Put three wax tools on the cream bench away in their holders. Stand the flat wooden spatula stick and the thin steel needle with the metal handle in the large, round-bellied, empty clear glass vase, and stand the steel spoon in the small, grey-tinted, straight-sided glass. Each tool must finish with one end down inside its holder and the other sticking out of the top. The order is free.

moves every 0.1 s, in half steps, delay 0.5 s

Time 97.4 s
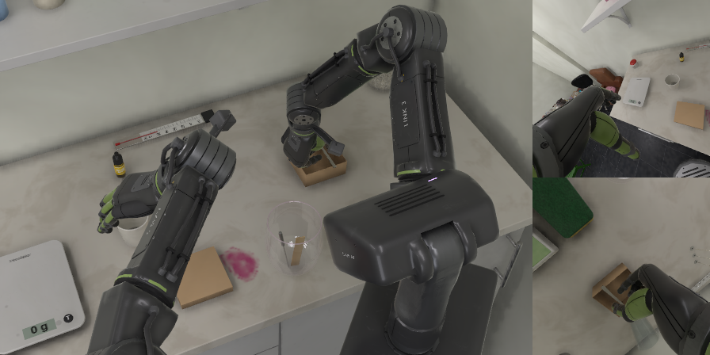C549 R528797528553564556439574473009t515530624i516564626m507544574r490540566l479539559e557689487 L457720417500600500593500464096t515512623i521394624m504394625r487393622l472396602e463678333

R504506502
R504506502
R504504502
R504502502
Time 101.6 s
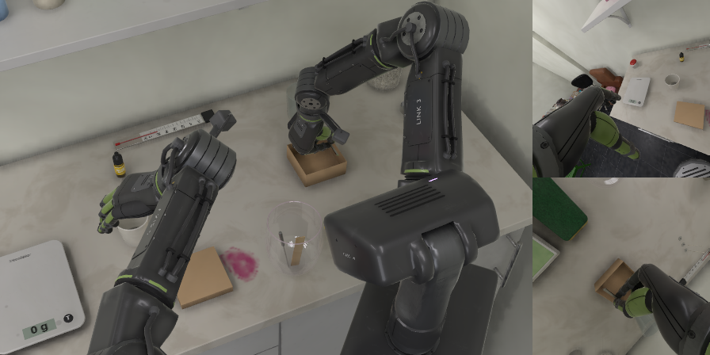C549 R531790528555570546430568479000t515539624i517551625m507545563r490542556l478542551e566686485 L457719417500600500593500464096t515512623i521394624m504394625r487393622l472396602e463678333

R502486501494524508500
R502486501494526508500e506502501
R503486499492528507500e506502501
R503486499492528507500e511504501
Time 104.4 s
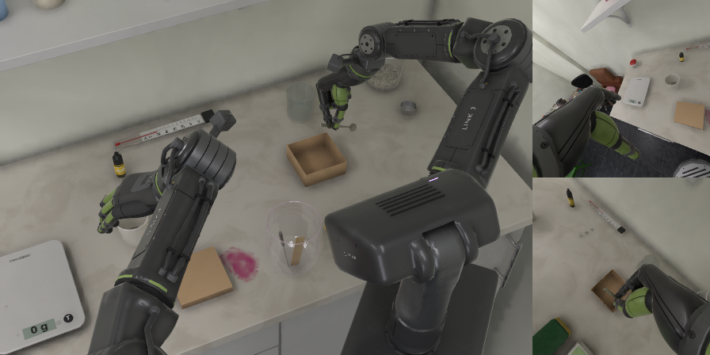C549 R533776529498593462436528572000t515539624i517551625m507545563r490542556l478542551e595691480 L457720418500600500593500464096t515512623i521394624m504394625r487393622l472396602e463678333

R498488514501526521500e524518491
R497488516503524521500e519514493
R497488516503524521500e514510493
R496488518504522520500e513512495
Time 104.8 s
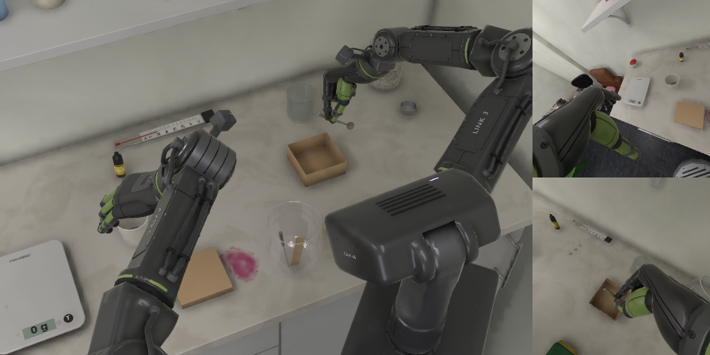C549 R532773532477591465448519583000t515539624i517551625m507545563r490542556l478542551e602693477 L457719418500600500593500464096t515512623i521394624m504394625r487393622l472396602e463678333

R495488515505520518500e512516499
R497492507
R500496500501504503500
hold
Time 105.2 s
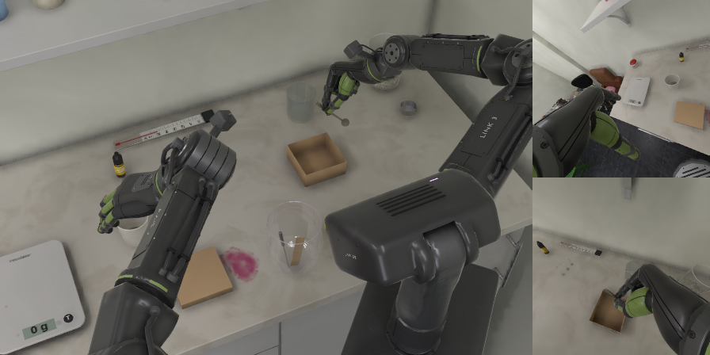C549 R530770536454585474464510593000t515539624i517551625m507545563r490542556l478542551e607697475 L457720418500600500593500464096t515512623i521394624m504394625r487393622l472396602e463678333

hold
R499496502499504502500
R497494507500508504500
R493494515498512508500
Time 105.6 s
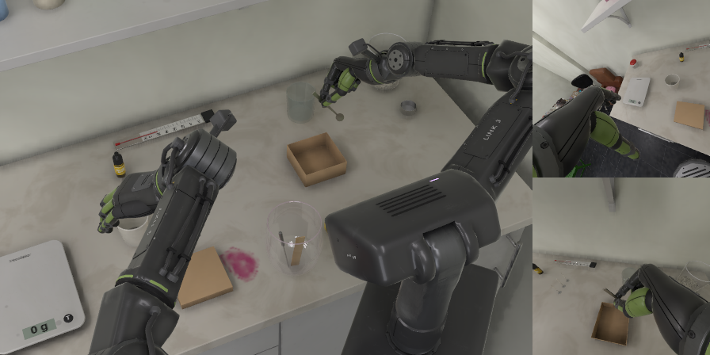C549 R529769539445581480472505596000t515539624i517551625m507545563r490542556l478542551e609698474 L457719418500600500593500464096t515512623i521394624m504394625r487393622l472396602e463678333

R491494520498516510500
R487494527499520511500
R485492533499522511500t502509497r500501499
R485494533499522513500
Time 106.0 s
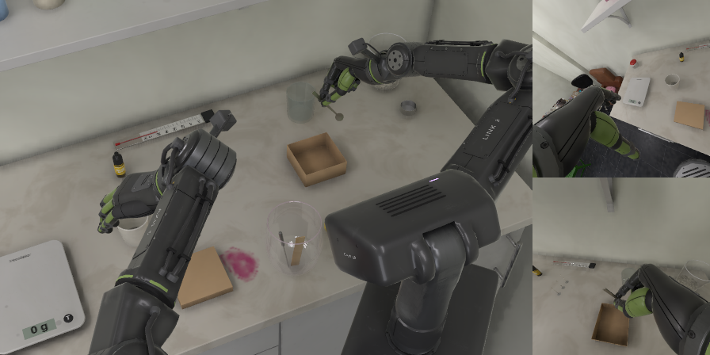C549 R529769540444581481475505597000t515539624i517551625m507545563r490542556l478542551e609698474 L457720417500600500593500464096t515512623i521394624m504394625r487393622l472396602e463678333

R484494534499520513500
R484496534500516509500
R486496535500514509500
R486496535500512509500
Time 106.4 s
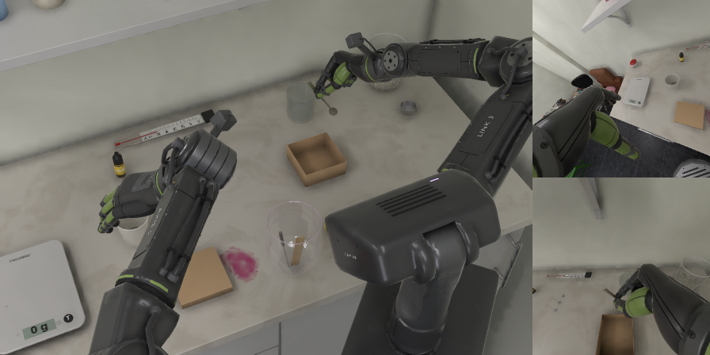C549 R525768547436576489489505599000t515539624i517551625m507545563r490542556l478542551e604696477 L457720418500600500593500464096t515512623i521394624m504394625r487393622l472396602e463678333

R485496537501512507500
R486500535502510505500
R484502534499508506500
R483502536499508506500
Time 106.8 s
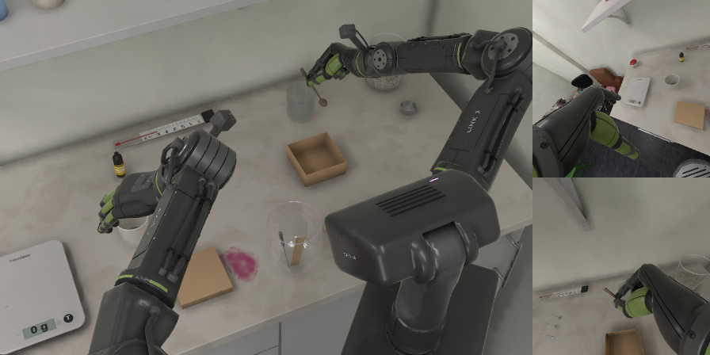C549 R522768554430571496500506600000t515539624i517551625m507545563r490543556l478542551e599696480 L457720418500600500593500464096t515512623i521394624m504394625r487393622l472396602e463678333

R483502536500508504500
R486502531
R489502524499502502500
R493500519499502502500
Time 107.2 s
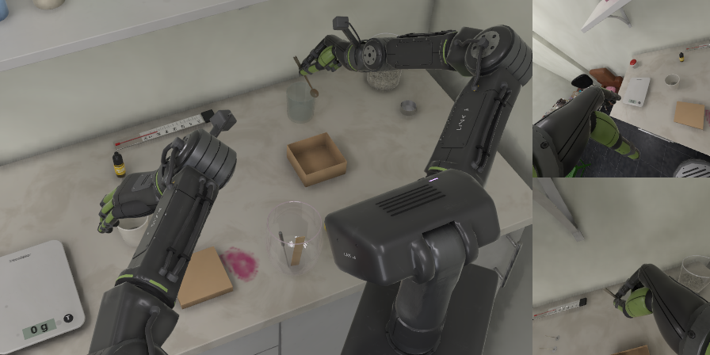C549 R518768564425567501508506600000t515539624i517551625m507545563r490543556l478542551e593699485 L457720418500600500593500464096t515512623i521394624m504394625r487393622l472396602e463678333

R496498514
Re504520506
hold
hold
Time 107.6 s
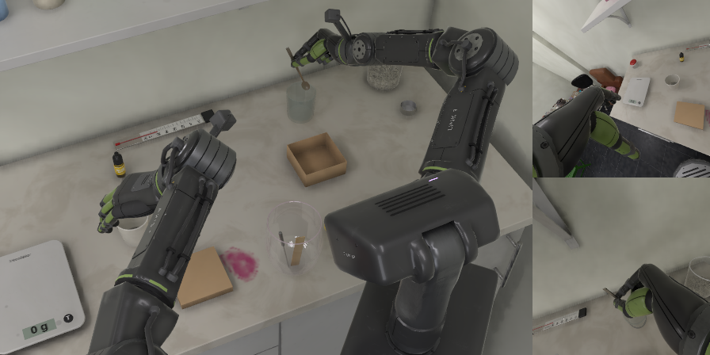C549 R515769571424565504511507599000t515539624i517551625m507545563r490543556l478542551e589702489 L457720418500600500593500464096t515512623i521394624m504394625r487393622l472396602e463678333

hold
hold
hold
hold
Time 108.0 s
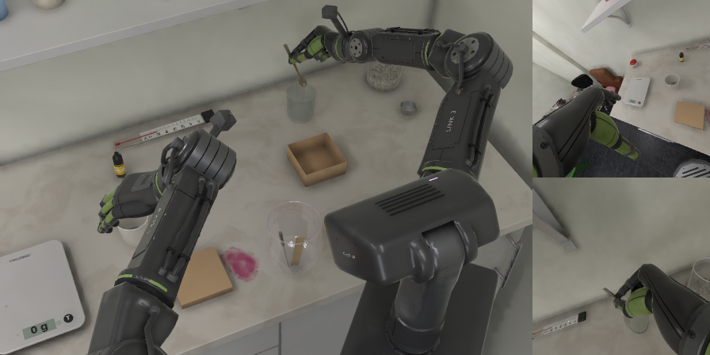C549 R513769574424565504511507599000t515539624i517551625m507545563r490543556l478542551e588706490 L457719418500600500593500464096t515512623i521394624m504394625r487393622l472396602e463678332

R500494496
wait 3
R502502496
R503506497
R503512497499500502500
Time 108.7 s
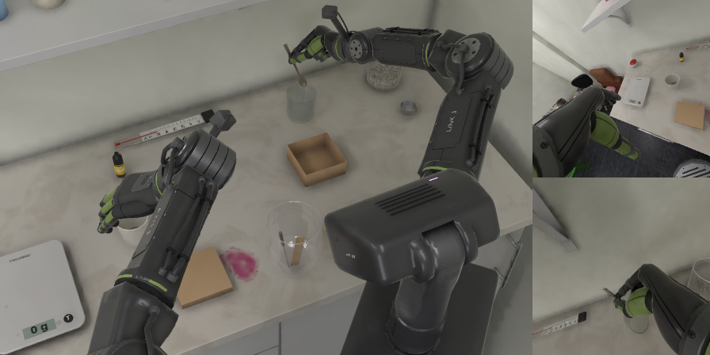C549 R513769573424565504511507599000t515539624i517551625m507545563r490543556l478542551e588706490 L457720418500600500593500464096t515512623i521394624m504394625r487393622l472396602e463678333

R504518495
R504526495
R503528497
R503532497
R503530497
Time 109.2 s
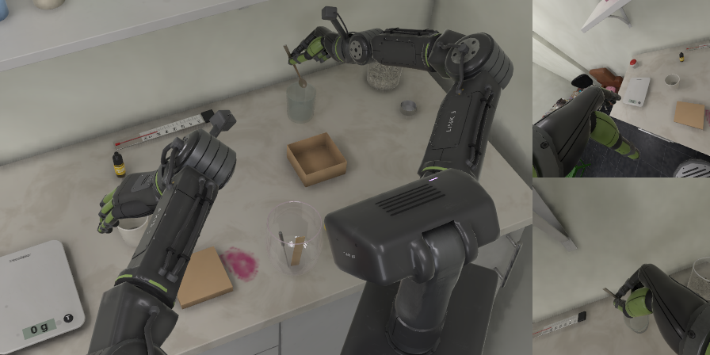C549 R514770573424565504511507599000t515539624i517551625m507545563r490543556l478542551e588707491 L457720418500600500593500464096t515512623i521394624m504394625r487393622l472396602e463678333

R503530497
R504528495
R503524495
R503520495
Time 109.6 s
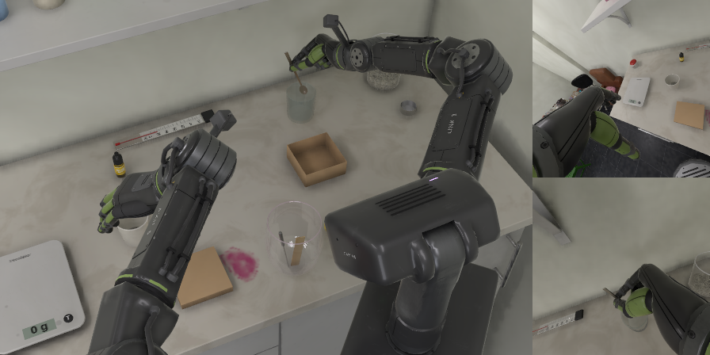C549 R514776573423564504511508599000t515539624i517551625m507545563r490543556l478542551e589711492 L457720418500600500593500464096t515512623i521394624m504394625r487393622l472396602e463678333

R502516496
R502508496
R502502496
hold
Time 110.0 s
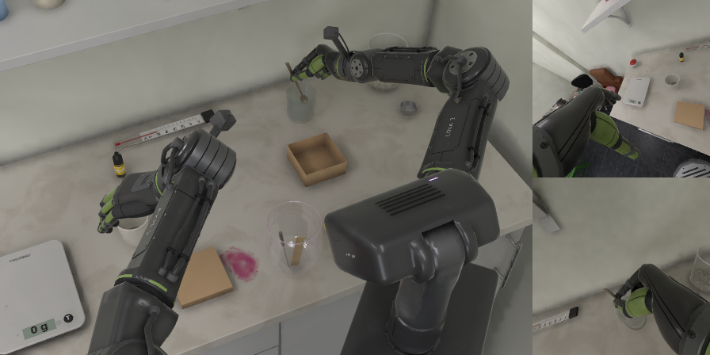C549 R515784573423564504511508599000t515539624i517551625m507545563r490543556l478542551e589717493 L457720418500600500593500464096t515512623i521394624m504394625r487393622l472396602e463678332

hold
hold
hold
R501498498
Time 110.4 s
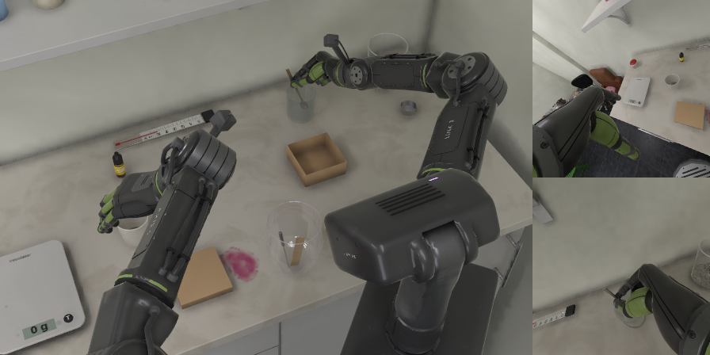C549 R515787573423564504511508599000t515539624i517551625m507545563r490543556l478542551e589719493 L457720418500600500593500464096t515512623i521394624m504394625r487393622l472396602e463678332

hold
R500500496
hold
R500498496
R502498496
R502500496
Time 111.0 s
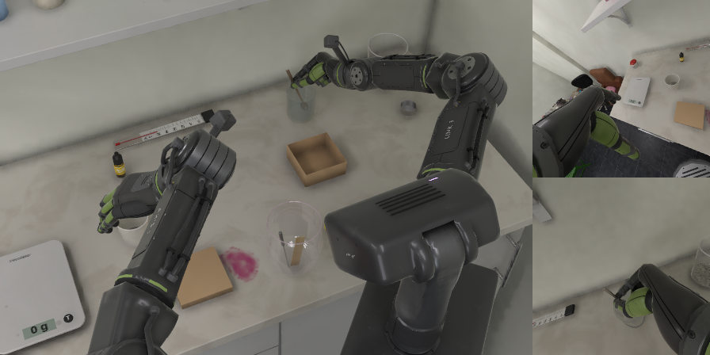C549 R515788573423564504511508599000t515539624i517551625m507545563r490543556l478542551e589719493 L457720418500600500593500464096t515512623i521394624m504394625r487393622l472396602e463678332

R499500497
R499500497
R502500496
R502498496
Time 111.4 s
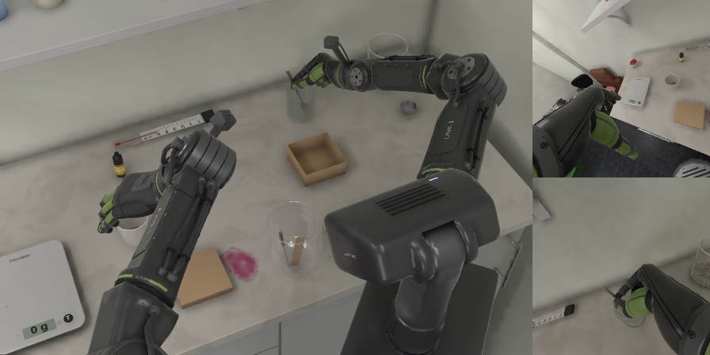C549 R515788573423564504511508599000t515539624i517551625m507545563r490543556l478542551e589719493 L457720418500600500593500464096t515512623i521394624m504394625r487393622l472396602e463678333

R500498496
R499500497
hold
R502500496
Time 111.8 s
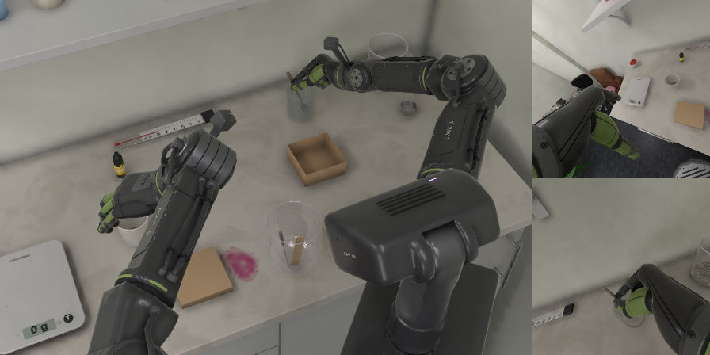C549 R515789573423564504511508599000t515539624i517551625m507545563r490543556l478542551e589720493 L457720418500600500593500464096t515512623i521394624m504394625r487393622l472396602e463678333

hold
R500500496
hold
R499498497
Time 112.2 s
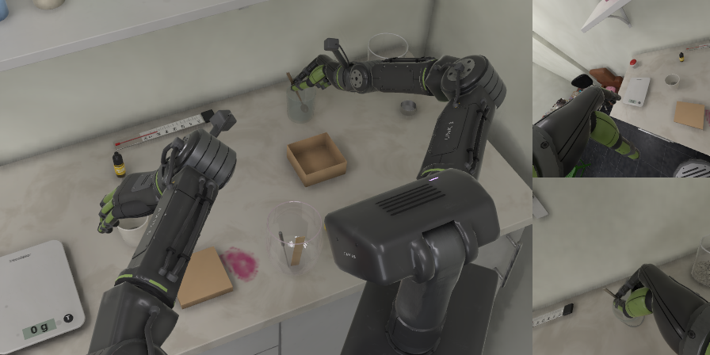C549 R515789573423564504511508599000t515539624i517551625m507545563r490543556l478542551e589721494 L457720418500600500593500464096t515512623i521394624m504394625r487393622l472396602e463678332

hold
R500498496
hold
hold
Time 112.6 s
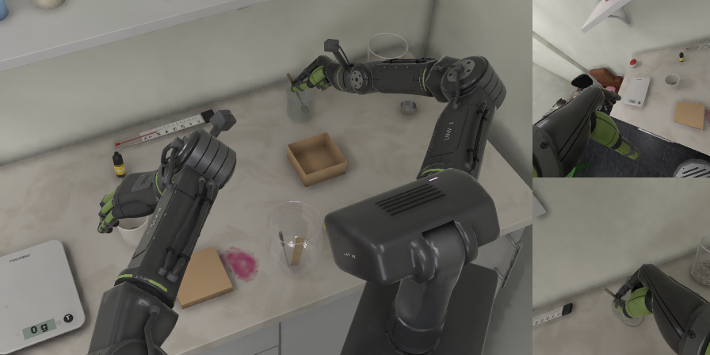C549 R515790573423564504511508599000t515539624i517551625m507545563r490543556l478542551e589721494 L457720418500600500593500464096t515512623i521394624m504394625r487393622l472396602e463678332

hold
Rt501504499i501496499
Rt499500500i500499500
Rt500498500i500502500
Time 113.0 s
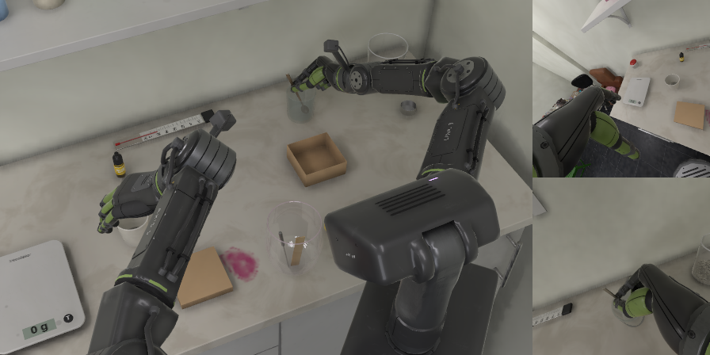C549 R515790573423564504511508599000t515539624i517551625m507545563r490543556l478542551e589721494 L457720418500600500593500464096t515512623i521394624m504394625r487393622l472396602e463678332

Rt500496500i499504500
Rt500489500i498513499m500499503r500499502l500499502
Rt500475499i498529498m500499506r500498506l500499504
Rt500467499i499535498r500499504l500499503
Rt500468500i499538499r500499503l501499505
Rt500473499i501526500m500500506r500499505
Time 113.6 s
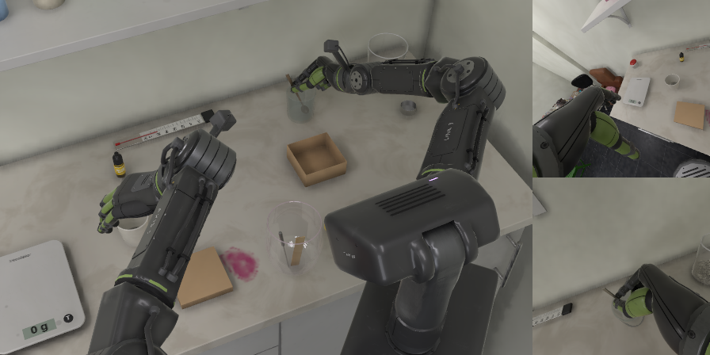C549 R515790573423564504511508599000t515537624i517552626m507545563r490543556l478542551e589721494 L457720418500600500593500464096t515512623i521394624m504394625r487393622l472396602e463678333

Rl501499504
Ri501507499r500500504l500500502
hold
Rl500500501
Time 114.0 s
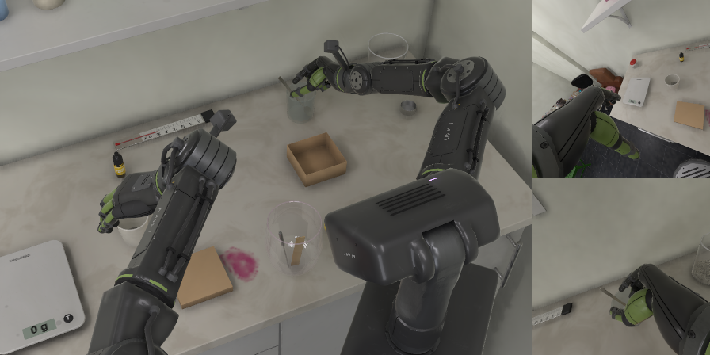C549 R515791573423564504511508599031t516515624i515577625m507544568r490541560l478540554e589721494 L457720418500600500593500464096t515512623i521394624m504394625r487393622l472396602e463678333

hold
hold
R499494497
R502492496
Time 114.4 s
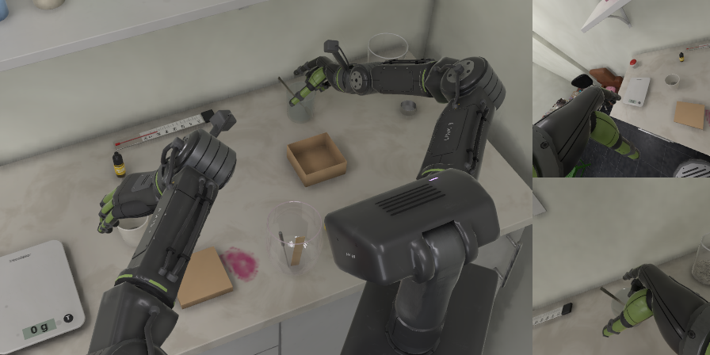C549 R515791573423564504511508599072t515488623i516605624m507544574r490540565l479539559e589721494 L457720418500600500593500464096t515512623i521394624m504394625r487393622l472396602e463678333

R503492497
R504488495
R508486497
R514480498
R519476498
R521470497
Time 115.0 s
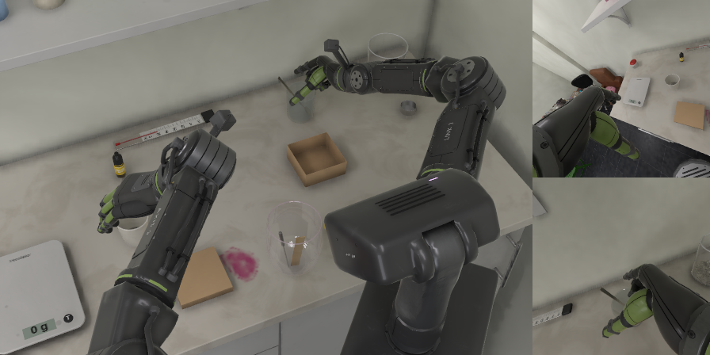C549 R515790573423564504511508599071t515488623i516604624m507544574r490540566l479539560e589721493 L457720418500600500593500464096t515512623i521394624m504394625r487393622l472396602e463678332

R523466493
R523464489
R522466481501498498500
R521468474501496498500
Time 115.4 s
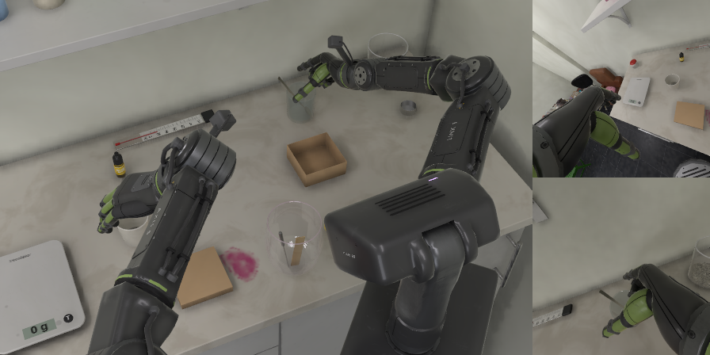C549 R518787573423564504511508599071t515488623i516604624m507544574r490540566l479539560e591720493 L457720418500600500593500464096t515512623i521394624m504394625r487393622l472396602e463678332

R522470466499494497500
R522470462500492496500
R525472461500490496500
R523474460500490496500e529484476
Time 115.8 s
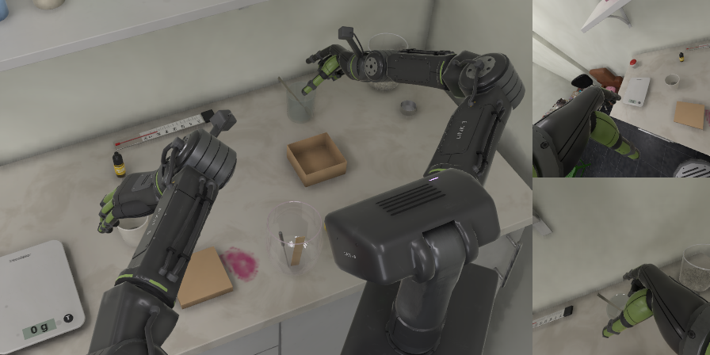C549 R523781572423564504511508599071t515488623i516604624m507544574r490540566l479539560e595716490 L457720418500600500593500464096t515512623i521394624m504394625r487393622l472396602e463678332

R520476461500490496500
R519478460500490496500
R517478459502490496500
R517478459502490496500
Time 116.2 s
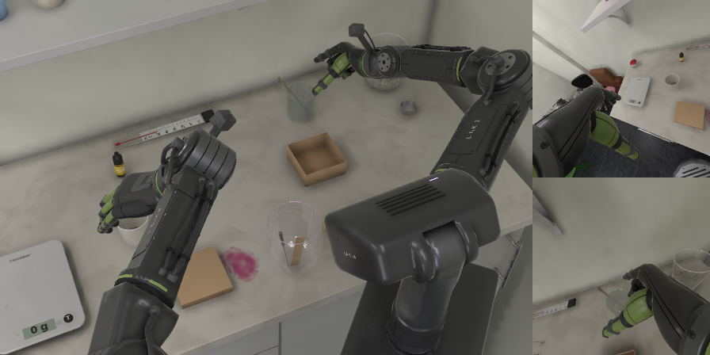C549 R528775564425567499506507600071t515488623i516604624m507544574r490540566l479539560e603710484 L457720417500600500593500464096t515512623i521394624m504394625r487393622l472396602e463678333

R517480459500490496500
R515482458500490496500
R511484457502490496500
R509484456502490496500
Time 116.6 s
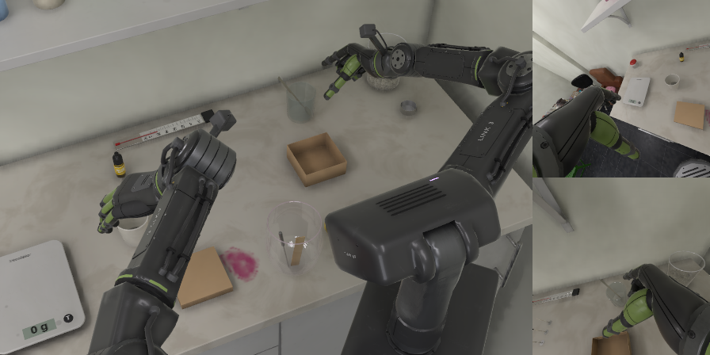C549 R532770556428569495499507600071t515488623i516604624m507544574r490540566l479539560e609706478 L457720418500600500593500464096t515512623i521394624m504394625r487393622l472396602e463678333

R510484454500490496500
R509486456500490496500
R507488461502490496500
R505492469502492496500
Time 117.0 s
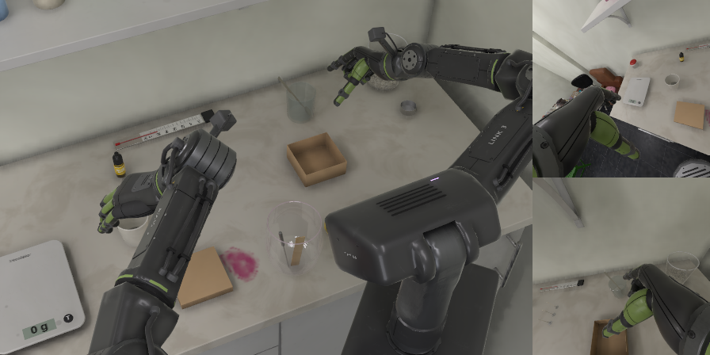C549 R536767547431571490492506600071t515488623i516604624m507544574r490540566l479539560e614703472 L457720417500600500593500464096t515512623i521394624m504394625r487393622l472396602e463678333

R504494478501494498500
R500494485
hold
hold
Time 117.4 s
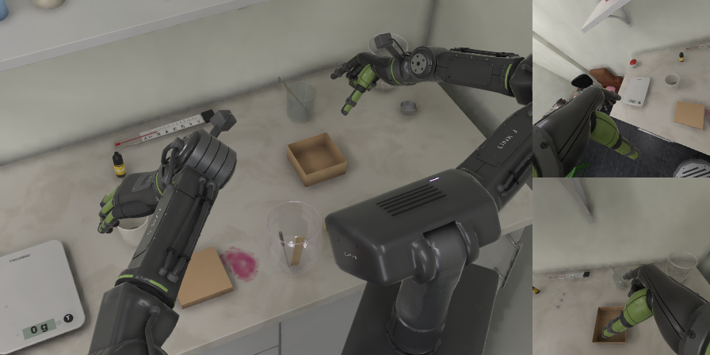C549 R537765539433573486486506599071t515488623i516604624m507544574r490540566l479539560e617701467 L457719417500600500593500464096t515512623i521394624m504394625r487393622l472396602e463678333

hold
hold
hold
hold
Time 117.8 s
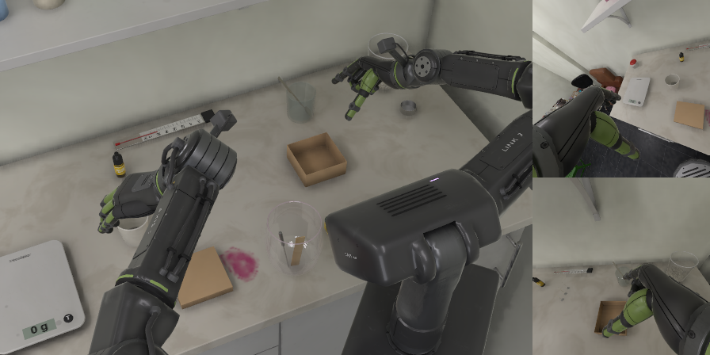C549 R538764535435574485483506598071t515488623i516604624m507544574r490540566l479539560e619701464 L457719417500600500593500464096t515512623i521394624m504394625r487393622l472396602e463678333

hold
hold
hold
hold
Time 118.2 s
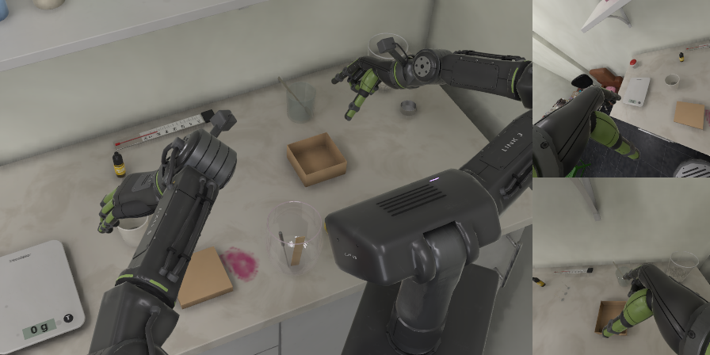C549 R538764535435574484483506598071t515488623i516604624m507544574r490540566l479539560e619701464 L457719418500600500593500464096t515512623i521394624m504394625r487393622l472396602e463678333

hold
hold
hold
hold
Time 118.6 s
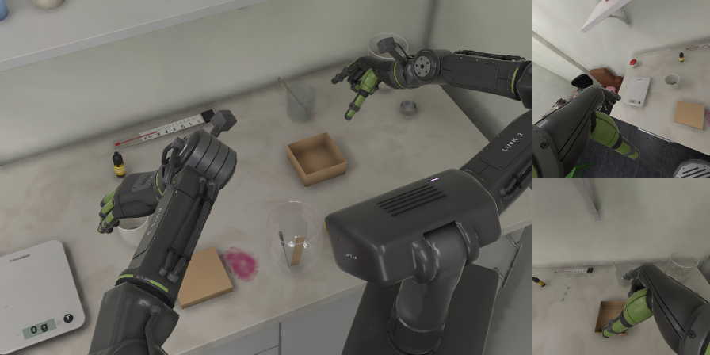C549 R538764535435574484483506598071t515488623i516604624m507544574r490540566l479539560e619701464 L457719417500600500593500464096t515512623i521394624m504394625r487393622l472396602e463678333

done
